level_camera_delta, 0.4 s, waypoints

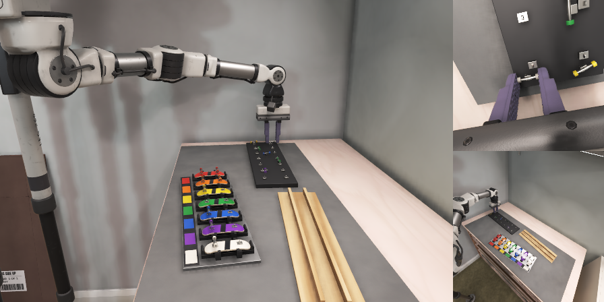R 155 339 1149, 0 100 0, -100 0 -4, 25. Base. Camera 375, -1 31 95, 100 2 0

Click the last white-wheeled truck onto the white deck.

R500487499500499500476 B500500500
